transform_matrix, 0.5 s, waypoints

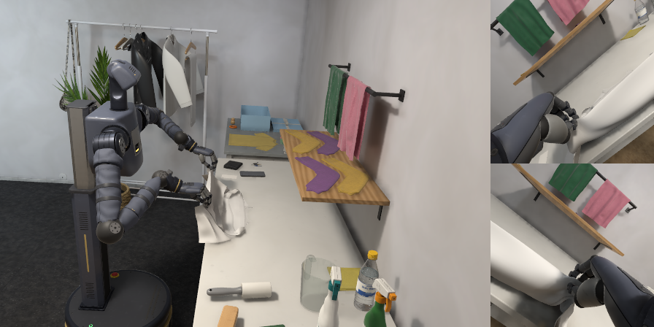R 443 -168 248, 49 5 -87, 86 9 50, 0, tips 17 51 119, 23 63 127, 2 54 124, -13 51 122, -28 53 109. L 436 235 251, 34 -3 -94, -94 9 -34, 0, tips 17 -51 120, 23 -61 127, 2 -53 124, -12 -49 121, -28 -52 109. Base. Camera 565 -1775 1042, 2 94 -35, 100 0 6
right matrix: -0.103 0.863 0.494 0.443 0.995 0.089 0.053 -0.168 0.002 0.497 -0.868 0.248; gripper: 0.000; thumb: 0.017 0.051 0.119; index: 0.023 0.063 0.127; middle: 0.002 0.054 0.124; ring: -0.013 0.051 0.122; little: -0.028 0.053 0.109
left matrix: -0.096 -0.936 0.338 0.436 -0.995 0.090 -0.032 0.235 -0.001 -0.340 -0.940 0.251; gripper: 0.000; thumb: 0.017 -0.051 0.120; index: 0.023 -0.061 0.127; middle: 0.002 -0.053 0.124; ring: -0.012 -0.049 0.121; little: -0.028 -0.052 0.109
base: 0.000 0.000 0.000

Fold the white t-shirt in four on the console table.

right matrix: -0.107 0.921 0.374 0.467 0.994 0.101 0.036 -0.167 -0.005 0.376 -0.927 0.318; thumb: 0.021 0.080 0.099; index: 0.020 0.032 0.113; middle: 0.004 0.043 0.119; ring: -0.013 0.052 0.122
left matrix: -0.098 -0.947 0.307 0.463 -0.995 0.094 -0.028 0.235 -0.002 -0.308 -0.951 0.318; thumb: 0.021 -0.080 0.100; index: 0.019 -0.031 0.112; middle: 0.004 -0.043 0.118; little: -0.028 -0.051 0.109
